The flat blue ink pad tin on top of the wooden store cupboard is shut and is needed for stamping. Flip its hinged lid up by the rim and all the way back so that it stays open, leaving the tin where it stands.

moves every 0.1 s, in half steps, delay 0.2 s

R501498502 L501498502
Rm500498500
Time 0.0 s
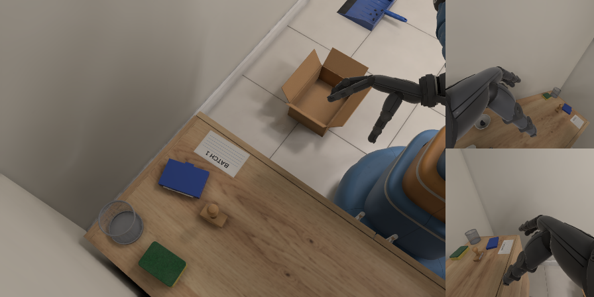C566 R563690353435563457434482573096t517487622i529606624m506607625r482607621e630683428 L610645234442559556575511565096t517513622i529394624m506393625r482393621e710665256

Rm500481499r501490501
Rm500456486r504458495
Ri500499500m500446464r505437468
Rm500460458r503450449
Rm500483470r501479455
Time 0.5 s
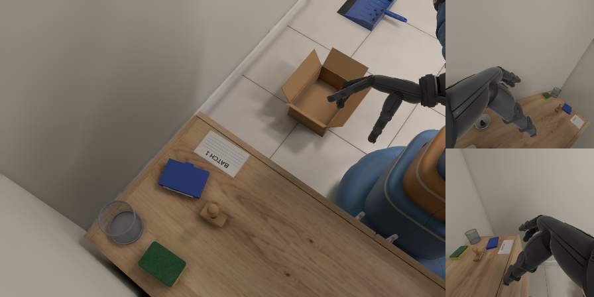C566 R563690353435563457434482573079t517487622i529605624m506561608r486561613e630683428 L610645234442559556575511566096t517513622i529394624m506393625r482393621e710665256

hold
Rm500499494r500500493
Ri500499501m500500496r500500498
R489498502502494503500t500506502i499489502r500500499
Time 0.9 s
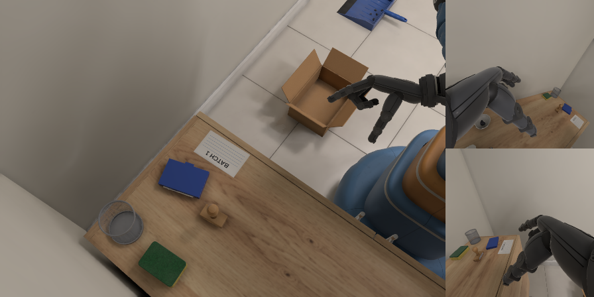C566 R563690353435563457434482573071t517487622i529605624m506544578r487540568e630683428 L610645234442559556575511565096t517513622i529394624m506393625r482393621e710665256

R468498502506486506500t500511502i498484500
R449498503510480508500t500512501i499487498
R436498505512474511500t500511499i499490492
R431496505512470511500t500510494i499489486
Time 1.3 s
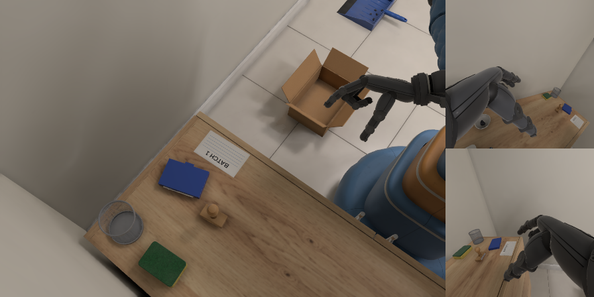C566 R557690353437563454428476565053t517497624i527589624m506544575r487540567e623681433 L610645234442559556575511565096t517513622i529394624m506393625r482393621e710665256

R431494505512470511500t500512486i499491487
R432494503515470512500t500511485i500497493
R433494501515470512500t500507495i500499500
R435494503515472512500t500507502i499491497m500500497r500500498
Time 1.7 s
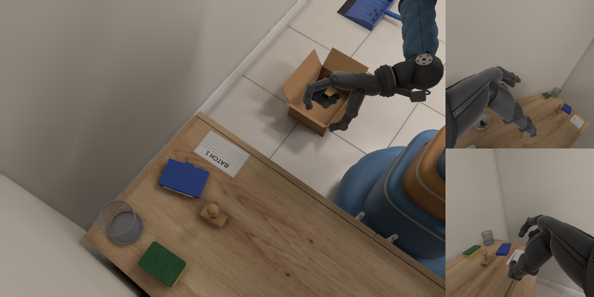C566 R541689353443563447418463544031t517513611i527578609m506544575r487540567e606672444 L610645234442559556575511565096t517513622i529394624m506393625r482393621e710665256

R435492503515472512500t500499500i500499500m500500499r500500499
R435490503514470510500t501505495i500496498m500500499r500500499
R436488502516470509500t500498496i500504501m500500501r500500501
R438488501517472510500i500503500
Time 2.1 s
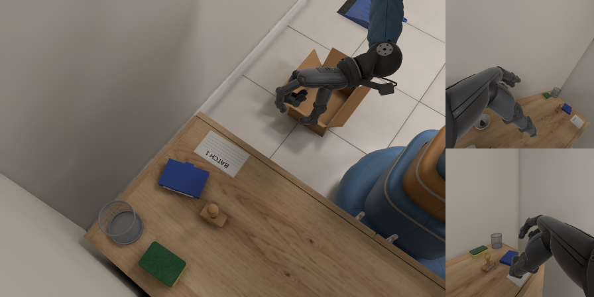C566 R526689353451565442414453520025t517517610i526574609m506544574r487540566e591658450 L609645234442559556575511565096t517513622i529394624m506393625r482393621e710665256

R440488500517472510500
R440486500517472510500
R442484500516472509500
R445484501516470509500
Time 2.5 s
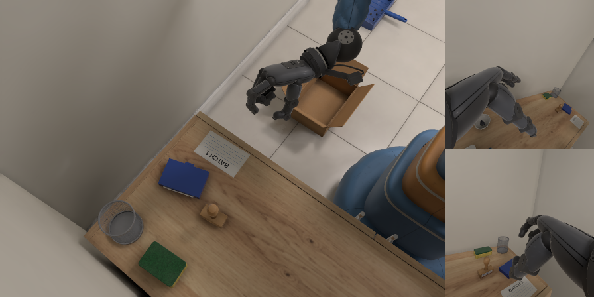C566 R510686352460569440417445491028t517516608i527577609m506544574r487540567e579644452 L609645234442559556575511565096t517513622i529394624m506393625r482393621e710665256

R447482500517470510500
R447480497517472510500
R449480496517472508500
R450480497517472508500
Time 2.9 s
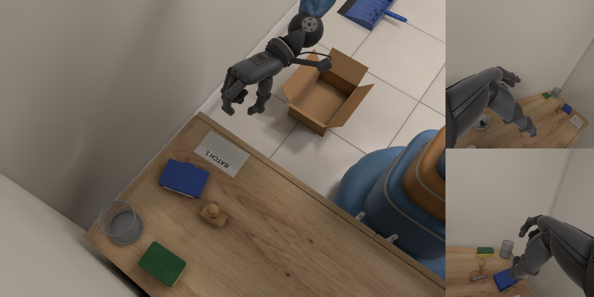C566 R499684352467574441425442469028t517515608i527577609m506544574r487540567e571636450 L609645234442559556575511565096t517513622i529394624m506393625r482393621e710665256

R453478498517472508500
R457478497517472508500
R459476496518472509500
R461476495520472508500
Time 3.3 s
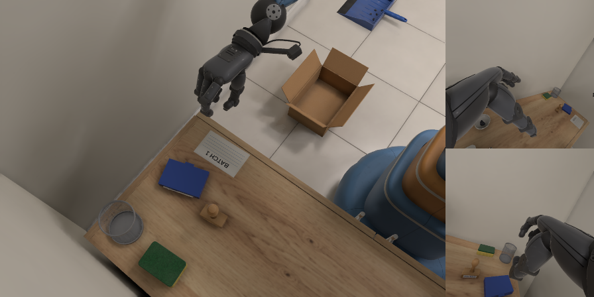C566 R488680351475580445438443446028t517515608i527577609m506544574r487540567e566635444 L609645234442559556575511565096t517513622i529394624m506393625r482393621e710665256

R462476494519472507500
R468474495519474507500
R471472496517474508500
R473472496516476506500
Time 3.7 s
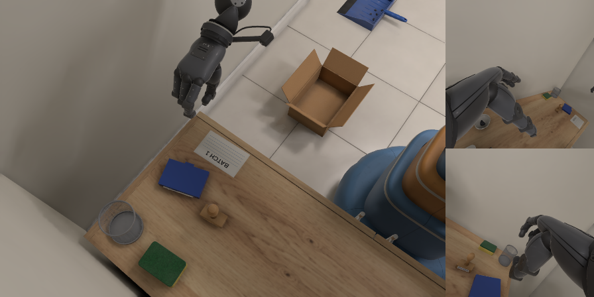C566 R479676350482586453454450426028t517515608i527577609m506544574r487540567e559635435 L609645234442559556575511566096t517513622i529394624m506393625r482393621e710665256

R479478495515480504500
R487482495511486502500
R496488498504492502500
hold
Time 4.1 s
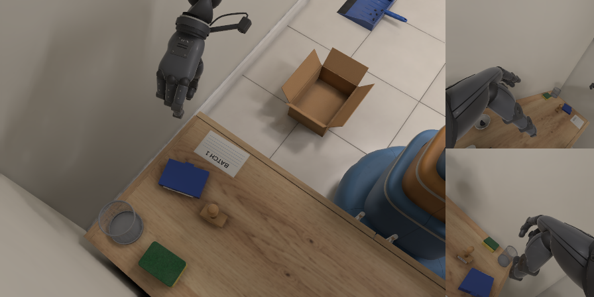C566 R474672350486591460468458415028t517515608i527577609m506544574r487540567e553635425 L609645234442559556575511566096t517513622i529394624m506393625r482393621e710665256

hold
hold
hold
hold
R506494501
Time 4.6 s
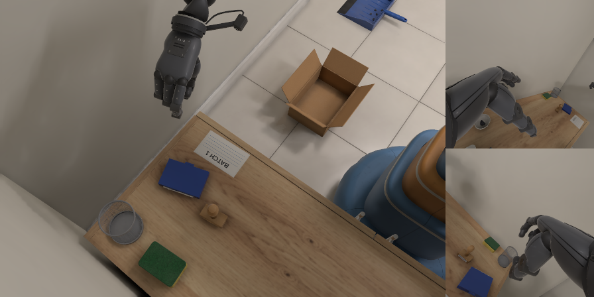C566 R474672349486590460470457415028t517515608i527577609m506544574r487540567e553635425 L609645234442559556575511566096t517513622i529394624m506393625r482393621e710665256

R507492500
hold
hold
hold
Ri499495503m500497502r500498504
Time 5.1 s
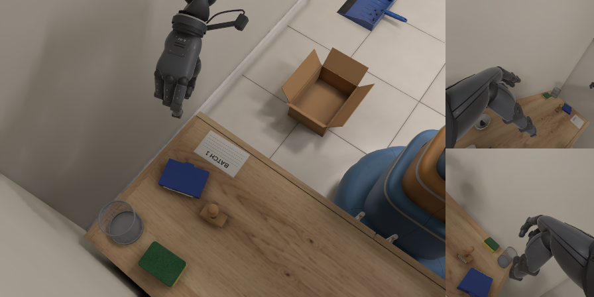C566 R474671349486590460469457415028t517515608i527577609m506544574r487540567e553635425 L609645234442559556575511565096t517513622i529394624m506393625r482393621e710665256

Rm500502507r500501507
Ri499495502m500503507r500502507
Ri501511502m500503508r500502507
Ri501511502m500504507r500503507
Ri501511502m500504507r500503507
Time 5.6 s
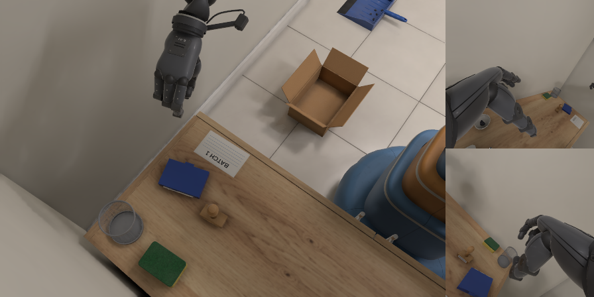C566 R474671349486590460470457415028t517515608i526574613m506546583r487541575e553635425 L609645234442559556575511565096t517513622i529394624m506393625r482393621e710665256

Ri501512501m500505507r500504507
Ri501510501m500505507r500504507
Ri501508501m500506507r500505507
Ri501505501m500506507r500505507
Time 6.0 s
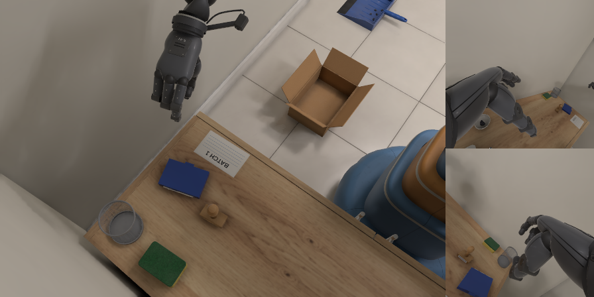C566 R474671349486590460470457415040t517515608i528592615m506552593r487546586e553635425 L609645234442559556575511565096t517513622i529394624m506393625r482393621e710665256

Ri500505501m500507507r500506507
Ri500505501m500508506r500506507
Ri500504501m500508506r500507506
R504502502i500504501m500509506r499508506e500518493 L503504501
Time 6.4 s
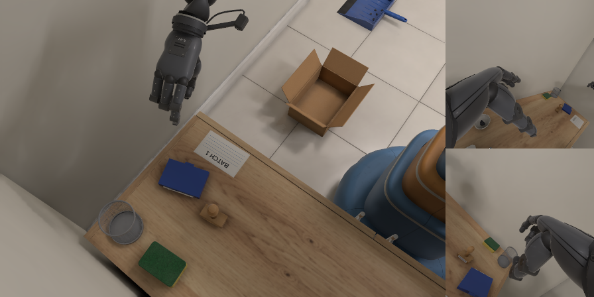C566 R474671349486590460470457415047t517515608i528598616m506560601r486552594e553635425 L609645234442559556575511565096t517513622i529394624m506393625r482393621e710665256

R504514502i500504500m500509505r499508506e502536489 L503514501e502514496
R504526499502500499500i500504500m500510505r499509505e501548487 L503526501e503526493
R503534498i500504500m500510504r499509505e499556488 L504536499e503536493
R504544499i500504500m500510504r499509504e502562489 L503546501e502544496
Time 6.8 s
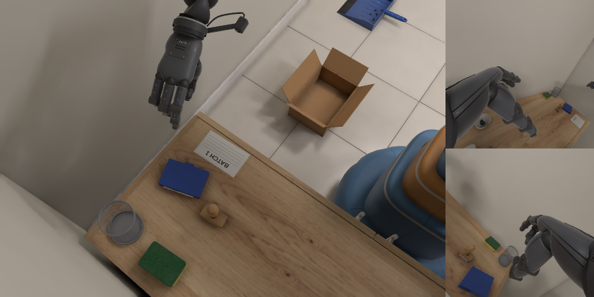C566 R474675349486591460469458415055t517515608i529603617m506572608r486563602e553642424 L609649234442559556575512566096t517513622i529394623m506393625r482393621e711668256

R503548501i500504500m500511503r499510504e502564489 L503550501e502544496
R503544501i500504500m500511502r499510503e502560489 L503546501e502544496
R504540502i500503500m500512502r499511503e500554493 L503540501e501542494
R503536501i500503500m500512501r499511502e500550493 L503536501e500540493
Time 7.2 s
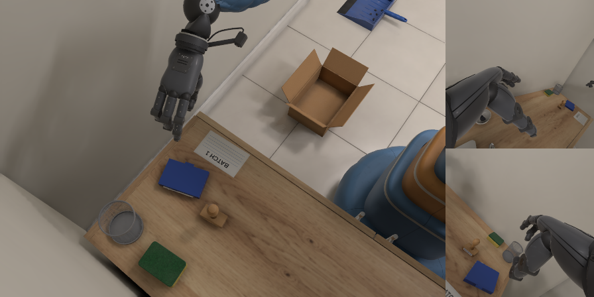C566 R474687349486591460469458415067t517515608i530609617m506587613r484577608e554655422 L609661234442559556575511566096t517513622i529394624m506393625r482393621e712678255

R503532501i500503500m500512500r499511501e498548494 L504534499e497540492
R503534501i500504500m500510500r499511501e498548494 L504536499e498542494
R504538499i500504499m500507501r499512500e500550493 L503538501e498542494
R504536499i500504499m500505501r499512499e500550493 L503536501e499540491
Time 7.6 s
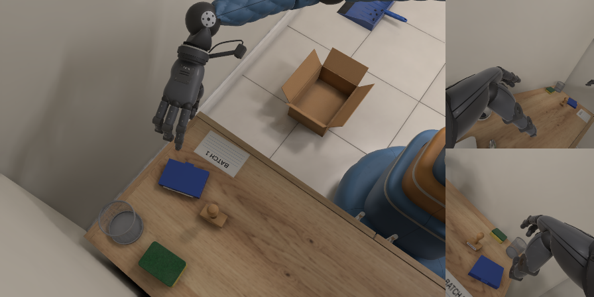C566 R474695349486591460469458415075t517515608i530613617m506601614r483590610e554666422 L609669234442559556575511566096t517513622i529394624m506393625r482393621e713688254

R503534501i500504499m500504501r499512499e498548494 L503536501e499540491
R503536501i500504499m500504501r499510499e498548494 L503538501e499542491
R504538502i500504499m500504501r499507499e500552493 L503540501e500544493
R504538502i500504498m500504501r499506500e499554491 L503540501e500542493
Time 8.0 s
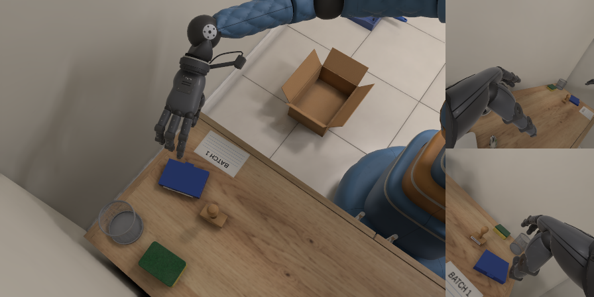C566 R474704349486591460469458415081t517515608i530619616m506607616r482605609e554677421 L609678234442559556575511565096t517513622i529394624m506393625r482393621e713697252

R503536501i500504498m500504501e499550491 L504536502e499542491
R504534499i500504498m500504501r500504500e499550491 L504534502e501542490
R504534499m500504501r500504500e499552491 L504536499e501540490
R503530501i500503499m500504501r500504500e499552491 L504532499e501538487
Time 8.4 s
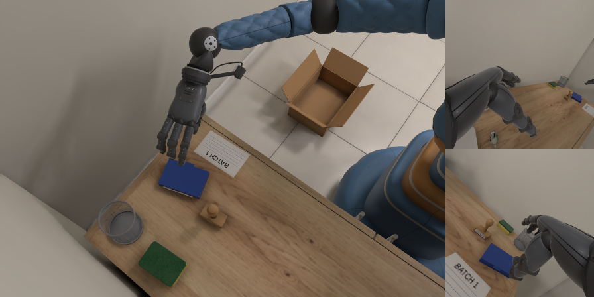C566 R474713349486591460469458415086t517515608i531624613m506612617r481611609e555689420 L609687234442559556575511566096t517513622i529394623m506393625r482393621e714707250

R504520502i500503498m500504501r500504500e497548492 L504522502e498534482
R504510502i500503498m500504500r500504500e499534491 Le498520487
Rm500505500r500504500e501516490
Ri500504497m500505500r500504500
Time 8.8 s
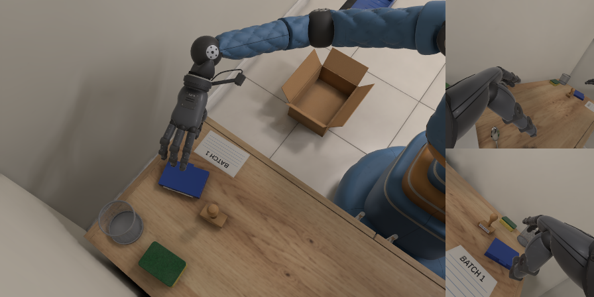C566 R474719349486591460469458415091t517515608i531627612m506619618r481618609e555699419 L609692234442559556575512566096t517513622i529394624m506393625r482393621e714714247

Ri500503498m500504500r500504500
Rm500504499r500504500
R503498501i500499500m500505499r500504499
R501508497r500504499
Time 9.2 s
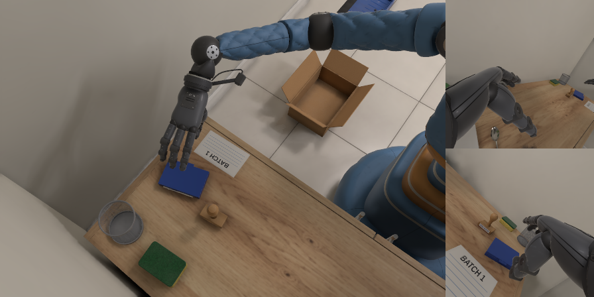C566 R474719349486591460469458415095t517515608i532630610m506624618r480623609e555699418 L610692234442559556575511565096t517513622i529394623m506393625r482393621e714714247

R495534486506500498500m500504499r500504499
R492558477514500495500m500504499r500504499
R490562475518500495500i500500501m500504499r500504498
R493556476520500494500m500504499r500504498
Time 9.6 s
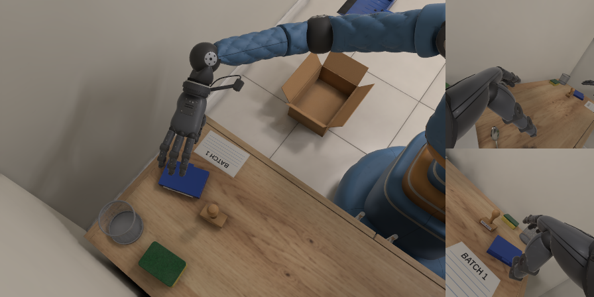C566 R472728346489594467469465412096t517515608i532628610m506631616r480629607e553700414 L609692234442559556575511566096t517513622i529394624m506393625r482393621e714714247

R495546479520500494500m500503499r500504498
R497536485518500495500m500504499r500503499
R501526490514500495500r500503499
R501518490509500496500i500501499m500504499r500503498
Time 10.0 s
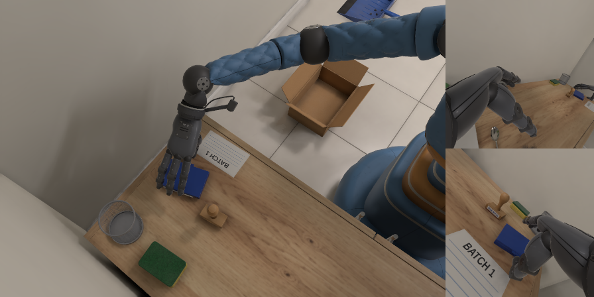C566 R471738343493598479467478408096t517515608i532628611m506635615r479633605e549699406 L609692234442559556575511565096t517513622i529394624m506393625r482393621e714714247

R498508487506500498500m500503498r500504498
R498500487504500499500m500502499r500504498
R500496493r500503498
Rr500504497
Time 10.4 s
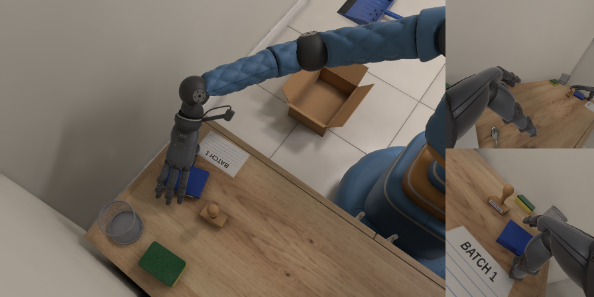C566 R470741340495599485467484407096t517515608i532629610m506639613r479638602e547698402 L609692234442559556575511566096t517513622i529394624m506393625r482393621e714714247

Rr500504496
Rr500504497
Ri499494504m500490506r501490509
Ri499492506m500487508r501489510
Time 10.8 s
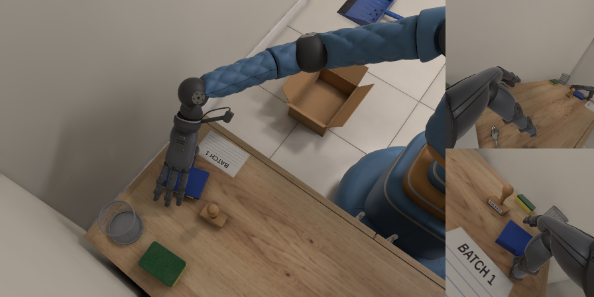C566 R470741340495599485467484407096t517515608i532629610m506639613r478643598e547698401 L609692234442559556575511565096t517513622i529394624m506393625r482393621e714714247

Ri499488507m500487507r501489510
Ri499488507m500486506r501488508
Ri499487506m500486506r501488508
Ri499487505m500486505r501487507
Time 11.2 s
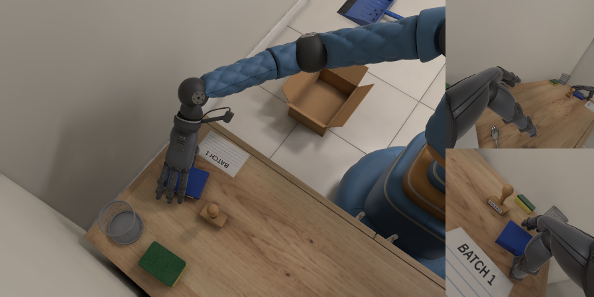C566 R470741340495599485467484407088t517515608i530616618m506623622r480629611e547698401 L609692234442559556575511565096t517513622i529394624m506393625r482393621e714714247

Ri499487505m500486504r501487506
Ri499486504m500485503r501487505
Ri499486503m500485502r501486505
Ri498486503m500485502r501486504
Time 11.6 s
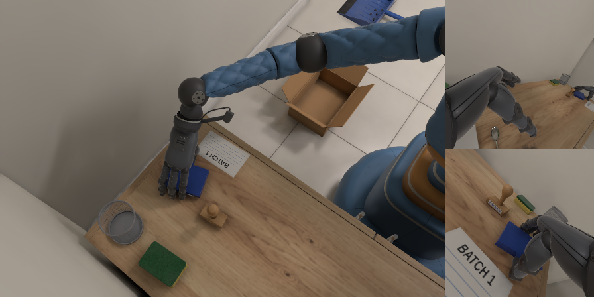C566 R470740340494599484467483407074t517513608i529602624m506605628r482609621e547698401 L610692234442559556575511565096t517513622i529394623m506393625r482393621e714714247

Ri499486502m500485501r501486503
Ri499486502m500485501r501486502
R505506504m500486500r501486502
R505506504t501512501m500486500r501486501
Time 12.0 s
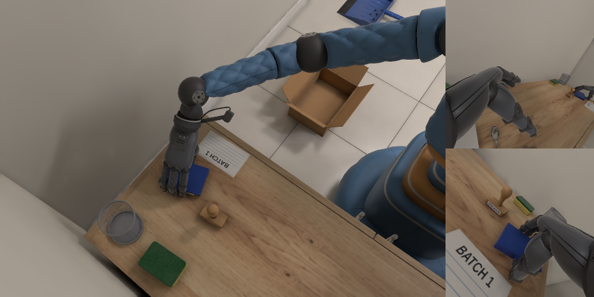C566 R470740339494598483467482407070t517511610i528598625m506598629r483599624e547698401 L610693234442559556575511565096t517513622i529394624m506393625r482393621e714714247

Rt501515501m500486500r501486501
Rm500486500
Rt498513498i498485503m500485500r501484501
Ri499484503
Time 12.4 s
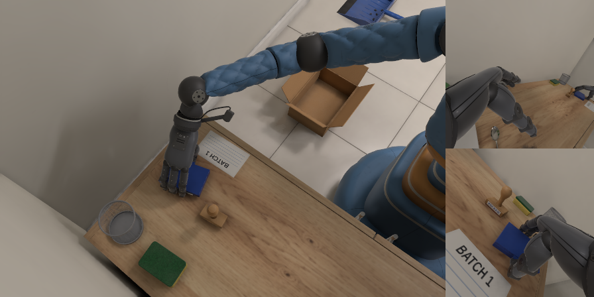C566 R470740340494599484467483407068t520514613i528600625m506597629r483598624e547698401 L610692234442559556575511565096t517513622i529394624m506393625r482393621e714714247

Ri498483503
hold
hold
hold
hold
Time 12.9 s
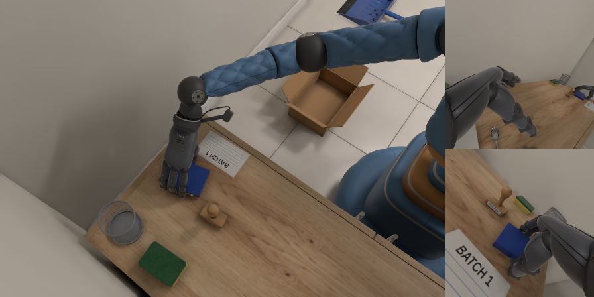C566 R470740340495599485467484407068t520514614i528600625m506597629r483598624e547697401 L610693234442559556575511565096t517513622i529394624m506393625r482393621e714714247

R506504501
R506498501
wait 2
R504500502
hold
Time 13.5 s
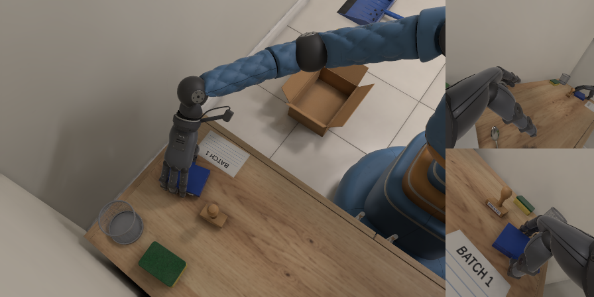C566 R470739340495599485467484407068t520513615i528600625m506596629r483597624e547697401 L610693234442559556575511565096t517513622i529394624m506393625r482393621e714714247

Rt500501500i500503500m500508500r500505500
Ri501513495m500514498r499514496
Ri501509497m500514497r499514496
Rm500514496r499514495
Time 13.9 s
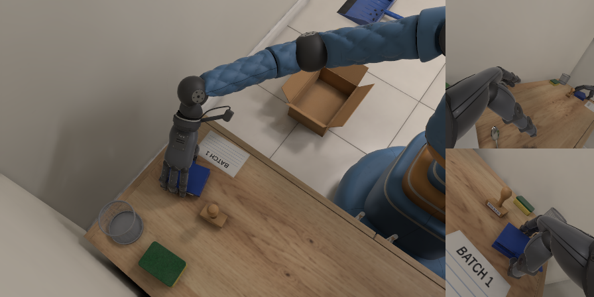C566 R470739340495599485467484407072t520514615i529603624m506601629r483601624e547697402 L610692234442559556575511565096t517513622i529394624m506393625r482393621e714714247

Rt500499500i501506497m500514495r499513494
Ri501506497m500514495r499513493
Ri501506497m500514494r499513493
Rm500513493r499512492
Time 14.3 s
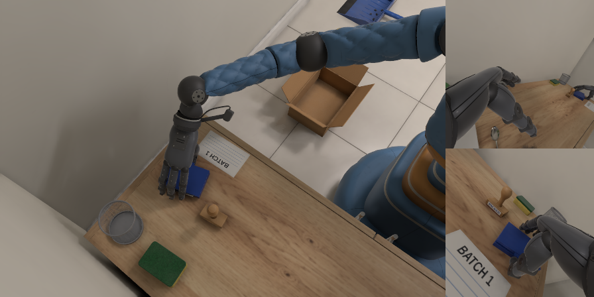C566 R470739340495599485467484407085t520514615i529610622m506620624r481620616e547697402 L610693234442559556575511565096t517513622i529394624m506393625r482393621e714714247

Ri501506497m500511494r499511491
Ri501506497m500508495r499510492
Ri501506497m500506497r499506495
Ri501505497m500505497r500504496
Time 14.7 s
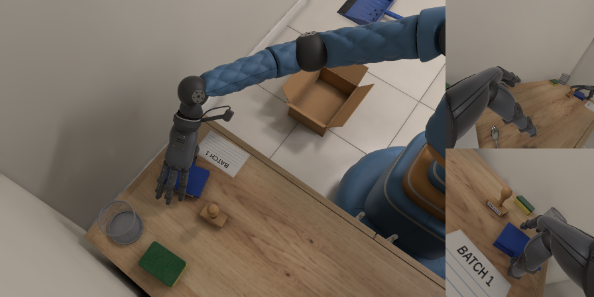C566 R470739340495599485467484407096t520513615i530616619m506637615r479638604e547697402 L610692234442559556575511565096t517513622i529394624m506393625r482393621e714714247

Ri501505497m500504497r500503497
R503496501i501505497m500505496
R499486498500502500500i501505497
R495474496498506501500i500505496m500503498
